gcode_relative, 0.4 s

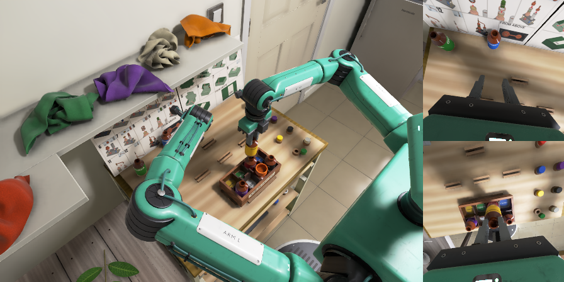R 515 -23 210, -1 -1 -100, 0 -100 1, 21. L 709 120 142, 39 1 -92, 1 -100 0, 41. Base. Camera 163 466 953, 47 -40 -79, -68 -74 -3

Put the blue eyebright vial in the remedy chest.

T1 G91 G1 X-7.9 Y85.9 Z-14.6 A0.0 B0.0 C0.0 S12.2
T2 G91 G1 X92.0 Y12.9 Z-6.6 A0.1 B-8.7 C-0.2 S40.8
